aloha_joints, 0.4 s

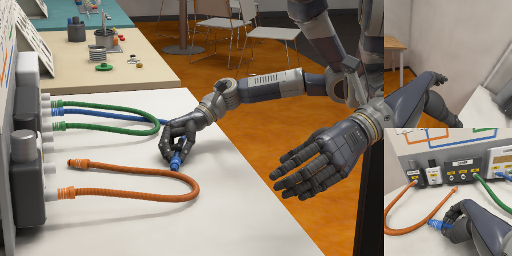R joints -7 -26 29 100 77 -47 -28, 374 -210 20, 28 67 -69, 96 -26 14, 11, tips 14 33 125, 23 58 124, 4 59 126, -9 40 61, -21 40 55. L joints 67 -43 7 140 65 -61 -6, 310 315 208, 77 -33 -55, -47 -87 -13, 96, tips 15 12 123, 21 -106 124, 4 -106 125, -13 -107 122, -28 -104 102. Torso joints 673. Base. Camera 674 1168 609, -23 -91 -34, -97 24 0
[1.163, -0.743, 0.123, 2.437, 1.141, -1.062, -0.108, 1.00, 0.015, 0.012, 0.123, 0.021, -0.106, 0.124, 0.004, -0.106, 0.125, -0.013, -0.107, 0.122, -0.028, -0.104, 0.102, -0.122, -0.462, 0.513, 1.746, 1.346, -0.820, -0.496, 0.11, 0.014, 0.033, 0.125, 0.023, 0.058, 0.124, 0.004, 0.059, 0.126, -0.009, 0.040, 0.061, -0.021, 0.040, 0.055, 0.673, 0.000, 0.000, 0.000]

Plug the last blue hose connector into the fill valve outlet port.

[1.163, -0.743, 0.123, 2.437, 1.141, -1.062, -0.107, 1.00, 0.015, 0.012, 0.123, 0.021, -0.106, 0.124, 0.004, -0.106, 0.125, -0.013, -0.107, 0.122, -0.028, -0.104, 0.102, -0.122, -0.468, 0.603, 1.844, 1.307, -0.926, -0.400, 0.00, 0.016, 0.043, 0.122, 0.023, 0.059, 0.124, 0.006, 0.050, 0.123, -0.011, 0.041, 0.061, -0.021, 0.040, 0.054, 0.673, 0.000, 0.000, -0.001]
